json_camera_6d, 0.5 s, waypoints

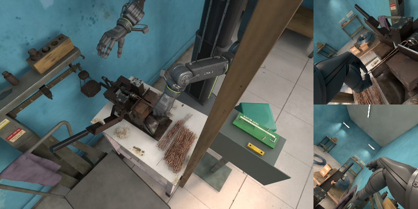R -176 -194 751, -32 88 36, -38 23 -90, 81, tips 13 -10 103, 18 89 104, 3 90 105, -11 90 102, -24 88 86. L 12 30 830, -5 46 89, 61 -69 39, 0, tips 15 -29 90, 16 -46 92, 5 -37 55, -8 -35 49, -18 -35 44. Base. Camera 925, -2 -50 -87
{"right": {"position": [-0.176, -0.194, 0.751], "rotation": [0.870, 0.419, -0.260, -0.378, 0.228, -0.897], "gripper": 0.081, "thumb": [0.013, -0.010, 0.103], "index": [0.018, 0.089, 0.104], "middle": [0.003, 0.090, 0.105], "ring": [-0.011, 0.090, 0.102], "little": [-0.024, 0.088, 0.086]}, "left": {"position": [0.012, 0.030, 0.830], "rotation": [-0.789, -0.563, 0.247, 0.613, -0.688, 0.388], "gripper": 0.000, "thumb": [0.015, -0.029, 0.090], "index": [0.016, -0.046, 0.092], "middle": [0.005, -0.037, 0.055], "ring": [-0.008, -0.035, 0.049], "little": [-0.018, -0.035, 0.044]}, "base": [0.000, 0.000, 0.000]}

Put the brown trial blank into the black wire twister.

{"right": {"position": [-0.177, -0.193, 0.751], "rotation": [0.870, 0.420, -0.260, -0.378, 0.228, -0.897], "gripper": 0.081, "thumb": [0.013, -0.010, 0.103], "index": [0.018, 0.089, 0.104], "middle": [0.003, 0.090, 0.105], "ring": [-0.011, 0.090, 0.102], "little": [-0.024, 0.088, 0.086]}, "left": {"position": [0.013, 0.040, 0.847], "rotation": [-0.788, -0.563, 0.247, 0.613, -0.687, 0.389], "gripper": 0.002, "thumb": [0.015, -0.027, 0.091], "index": [0.016, -0.047, 0.092], "middle": [0.005, -0.037, 0.055], "ring": [-0.008, -0.035, 0.049], "little": [-0.017, -0.034, 0.045]}, "base": [0.000, 0.000, 0.000]}
